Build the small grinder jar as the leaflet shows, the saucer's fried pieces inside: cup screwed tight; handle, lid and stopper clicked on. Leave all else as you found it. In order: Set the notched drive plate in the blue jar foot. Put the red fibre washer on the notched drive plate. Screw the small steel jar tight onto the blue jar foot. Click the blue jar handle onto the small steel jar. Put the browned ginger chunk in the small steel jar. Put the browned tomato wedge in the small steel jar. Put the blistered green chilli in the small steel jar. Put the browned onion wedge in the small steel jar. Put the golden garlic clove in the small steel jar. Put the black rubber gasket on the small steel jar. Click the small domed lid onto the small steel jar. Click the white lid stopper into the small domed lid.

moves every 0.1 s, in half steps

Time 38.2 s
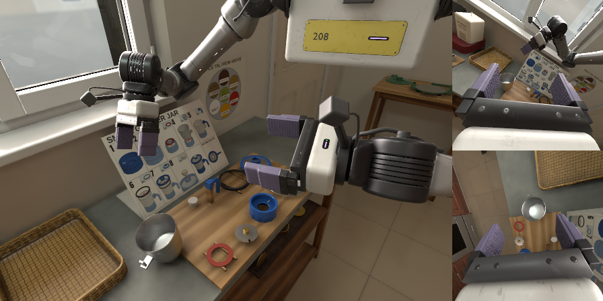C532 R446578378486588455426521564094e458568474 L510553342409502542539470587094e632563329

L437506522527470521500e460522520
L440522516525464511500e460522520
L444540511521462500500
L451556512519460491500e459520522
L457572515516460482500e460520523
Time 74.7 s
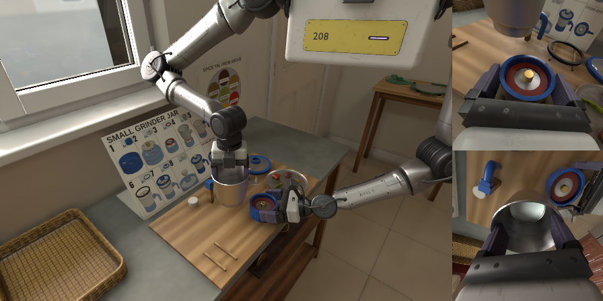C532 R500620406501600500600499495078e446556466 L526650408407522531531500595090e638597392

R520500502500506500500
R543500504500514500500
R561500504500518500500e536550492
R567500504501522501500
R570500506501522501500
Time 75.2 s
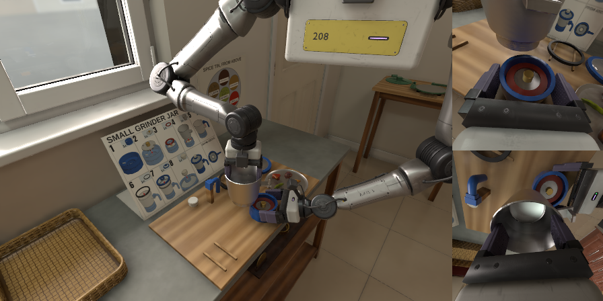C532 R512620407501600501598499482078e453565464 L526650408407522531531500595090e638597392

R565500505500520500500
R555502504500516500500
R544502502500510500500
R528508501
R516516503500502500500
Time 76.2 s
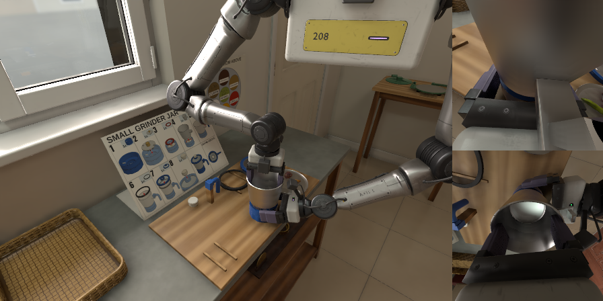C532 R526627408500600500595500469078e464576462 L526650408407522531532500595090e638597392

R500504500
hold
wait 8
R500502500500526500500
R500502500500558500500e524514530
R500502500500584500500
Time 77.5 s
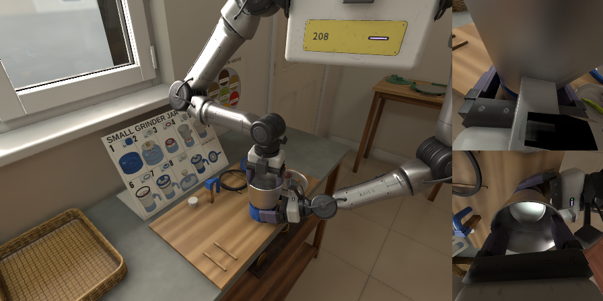C532 R526627408500600500587500451078e466578464 L526650408408522531532500595090e638597392

R501502501500600500500
R501502501500608500500e554524551
R501502501500612500500e547520543
R501502501500610500500e525510523
R500502500500610500500e516506515
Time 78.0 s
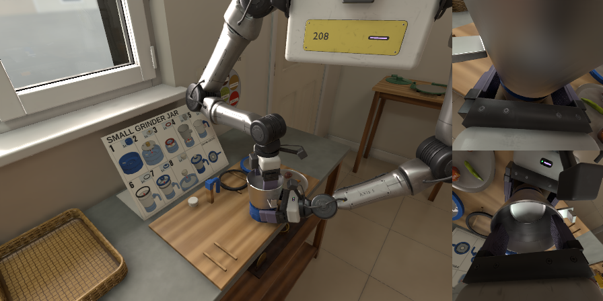C532 R526627408500600500507500400078e477583474 L526650408408522531532500595090e638597392

R500502500500610500500e512504511
R500502500500608500500e503500503
R500502500500608500500e496498499
R500502500500608500500e494498497
R500502500500610500500e496500496
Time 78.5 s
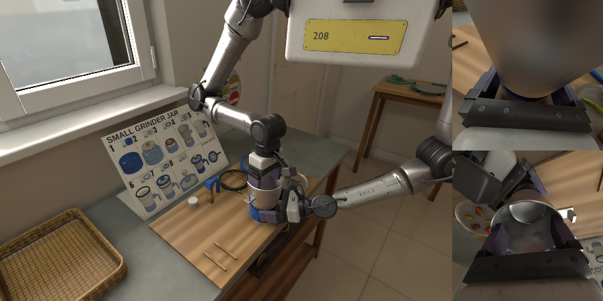C532 R526628408500600500418500443078e478583475 L526650408408522531532500595090e638597392

R500502500500610500500e496500496
R500502500500608500500e497500497
R500502500500608500500e499500499
R500502500500608500500e500500497
R500502500500610500500e500500497
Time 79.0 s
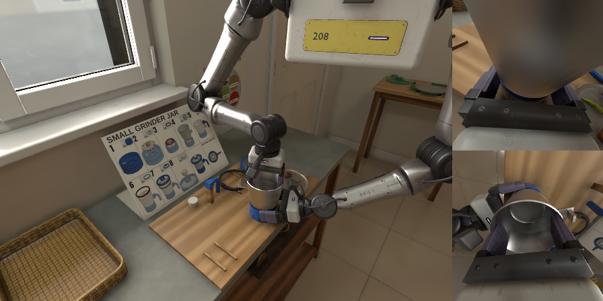C532 R526628408500600500409500541078e478583475 L526650408408522531532500595090e638597392

R500502500500610500500e501500499
R500502500500608500500e503500500
R500502500500608500500e503502500
R500502500500608500500e503502500
R500502500500608500500e504502501
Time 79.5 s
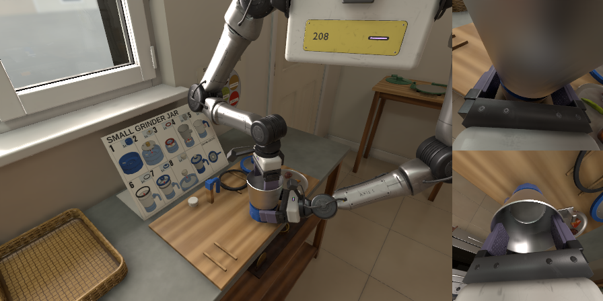C532 R526628408499600500488500599078e479583475 L526650408408522531532500595090e638597392

R500502500500606500500e503500503
R500502500500586500500e503500503
R500502500500562500490e501500501
R500502500500534500500
hold
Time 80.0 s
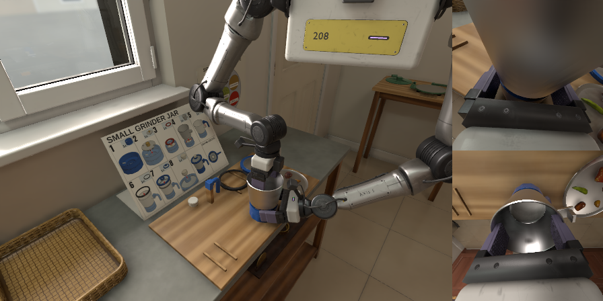C532 R526628408500600500554500584078e480584475 L526650408408522531532500595090e638597392

hold
hold
hold
hold
hold
R500500500500472500500
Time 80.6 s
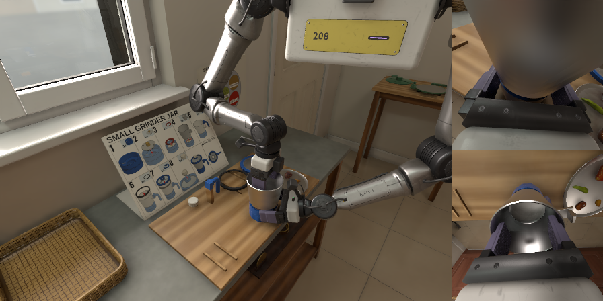C532 R526628408500600500552500585068e480584475 L526650408407522531531500595090e638597392

R500500500499442499500
R499500499499418499500
R500500500500400500500e445476453
R500500500500392500500
R499498499500392500500
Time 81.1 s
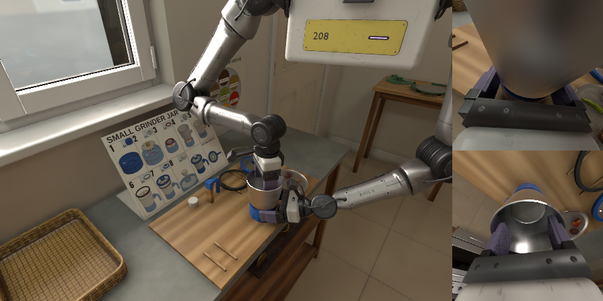C532 R526628408500600500469500595068e468578466 L526650408407522531532500595090e638597392

R500500500500392500500
R500500500500390500500
R500500500501390499500e465474449
R500500500501390499500
R500500500500392500500
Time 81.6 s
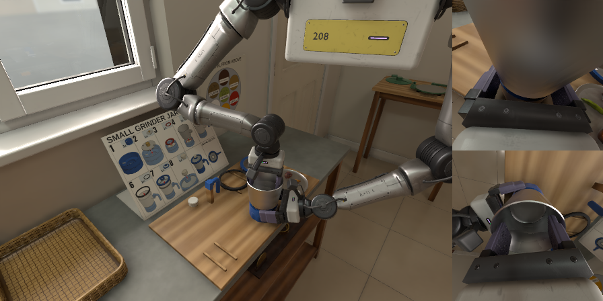C532 R526628408500600500403500522068e458572453 L526650408407522531532500595090e638597392

R500500503500392500500
R500498500500390500500e478472450
R499498499500392500500
R501500499500392500500
R501502501500390500500
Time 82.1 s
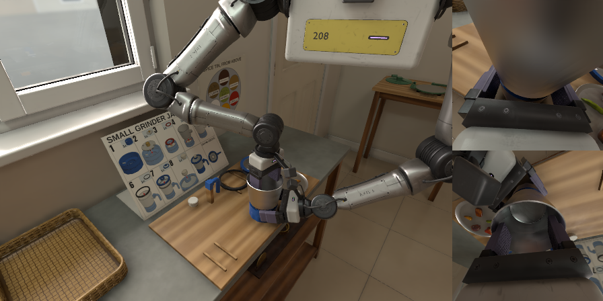C532 R526628408500600500430500428068e453565441 L526650408407522531532500595090e638597392

R500500500500390500500e486470444
R499498499500392500500
R499498499500392500500
R499500501503394500500
R500500500501414501500e499472448
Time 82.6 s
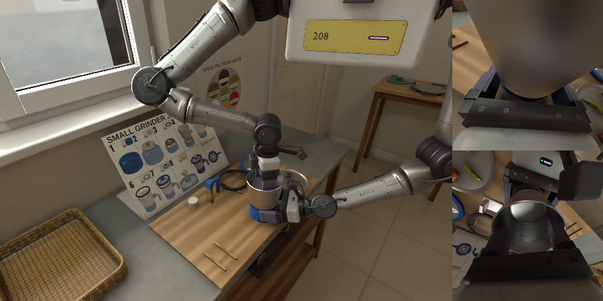C532 R526628408500600500523500403068e450557426 L526650408407522531531500595090e638597392

R501500499500438500517
R500500500500468500500
hold
hold
hold
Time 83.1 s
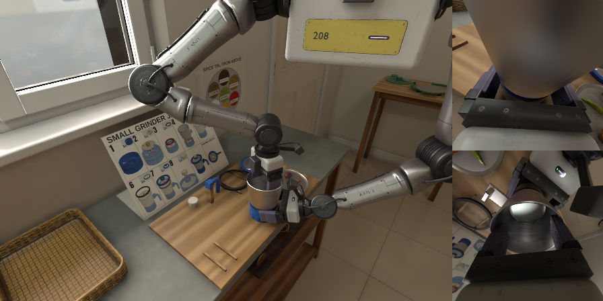C532 R526628408500600500542500409077e450554421 L526650408408522531532500595090e638597392

hold
R500500500501502499500
hold
hold
hold
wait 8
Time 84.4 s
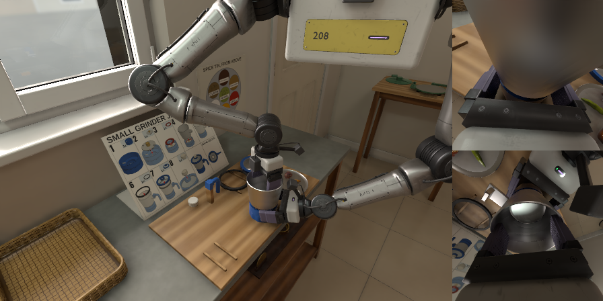C532 R526628408500600500541500409077e450554421 L526650408408522531532500595090e638597392

R500500500500528500500
R501500501500558500500
R501500501500582500500
R500500500500600500500e503528551
R500500500501608499500
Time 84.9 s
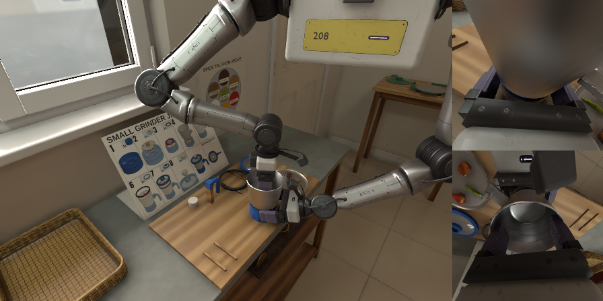C532 R526628408500600500475500403077e451560430 L526650408407522531531500595090e638597392

R500500500500608500500
R501500501500606500500
R501500501500606500500e514526547
R500500500500608500500
R500500500499608499500
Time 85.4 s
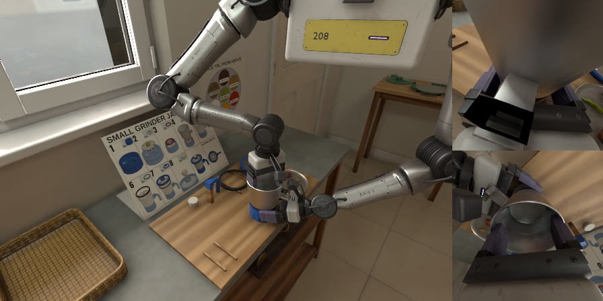C532 R526628408500600500404500470077e454567444 L526650408407522531532500595090e638597392

R500500500499608499500e518524546
R501500501500606500500
R500500500500606500500
R501500501500608500500
R501500501500608500500e531522544
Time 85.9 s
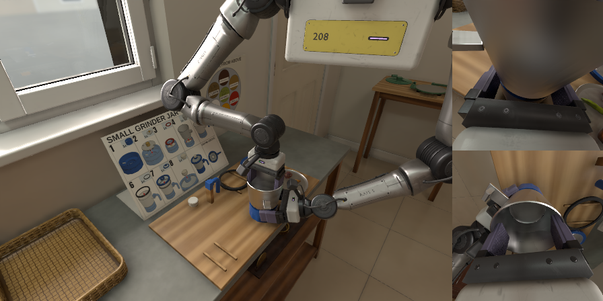C532 R526628408500600500425500566077e461574457 L526650408407522531532500595090e638597392

R500500500500606500500
R500500500500606500500
R501500499500608500500
R501500499500608500500e545522543
R500500500500604500500
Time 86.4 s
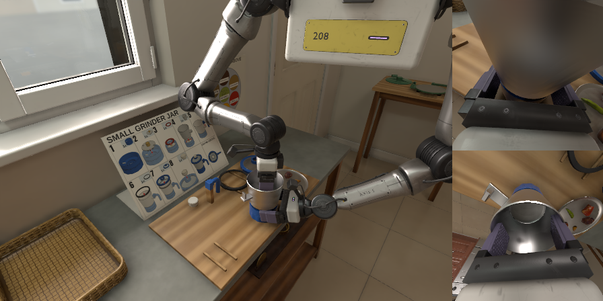C532 R526629408500600500515500599077e472580469 L526650408407522531531500595090e638597392

R500500500500584500500
R500500500500560500490
R500500500500532500500
hold
hold
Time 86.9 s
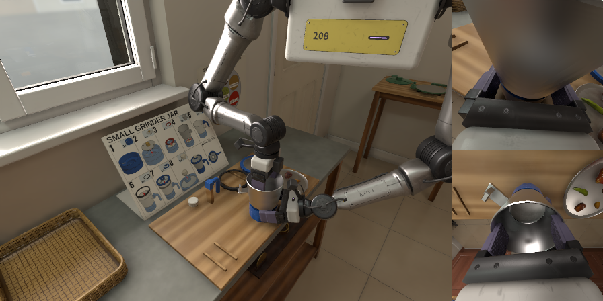C532 R526629408500600500551500586077e479583475 L526650408407522531532500595090e638597392

hold
R500500500499500501500
hold
hold
hold
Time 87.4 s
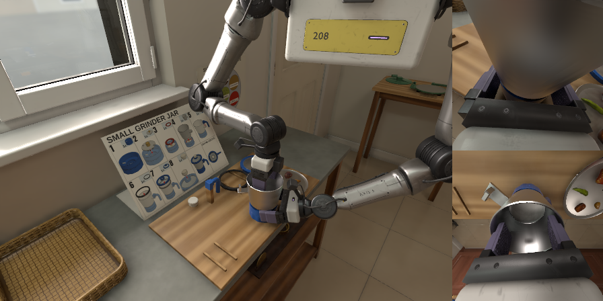C532 R526629408500600500551500586067e479583476 L526650408407522531531500595090e638597392

R501500499500474500500 L500500500500500500510
R501500499500444500500
R499500499500420500500e451482461 L496500502
R499500501500404500500 L492500503
R497498500500398500500 L490500502
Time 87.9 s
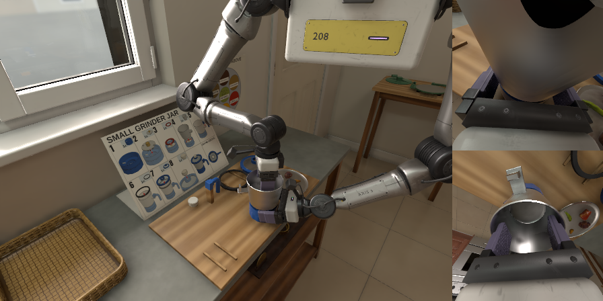C532 R526629408500600500488500599067e470580468 L525650409407522531531500595094e638597393

R500498500500398500500
R503500500501396499500
R500500500500396500500e464474451
R499500501500396500500
R500500500500396500500
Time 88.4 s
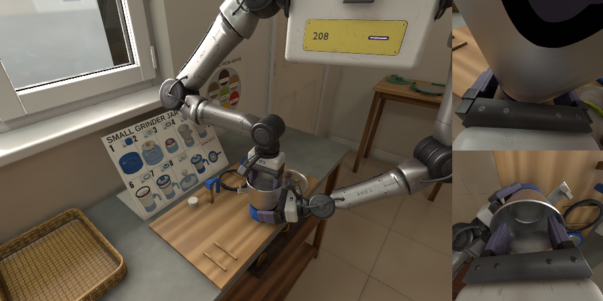C532 R526629408500600500411500546067e460573456 L524650409407522531531500595094e637597393

R500500500500396500500
R500500500500396500500
R500500500500396500500e476474452
R500500500501396501500
R500500500501396501500
